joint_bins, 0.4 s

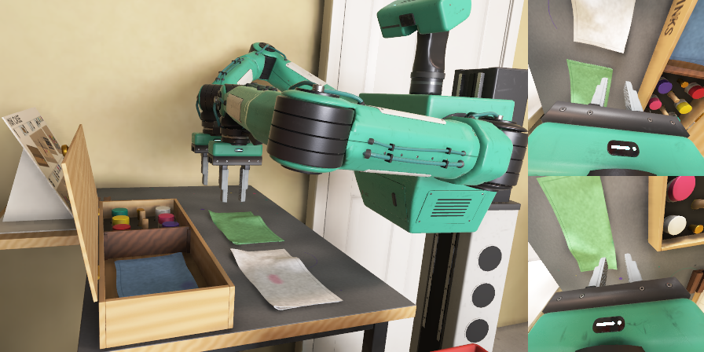R joints 126 36 -125 112 113 -69 144, 525 -170 121, 0 1 -100, 99 16 0, 33. L joints 96 20 -87 106 96 -93 6, 497 -3 121, 0 0 -100, 99 16 0, 31. Torso joints 558. Base. Camera 633 881 351, -22 -96 -20, -98 21 6

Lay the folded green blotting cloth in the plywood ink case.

119 151 126 137 109 125 123 77 121 108 123 118 119 134 137 72 128 128 128 128
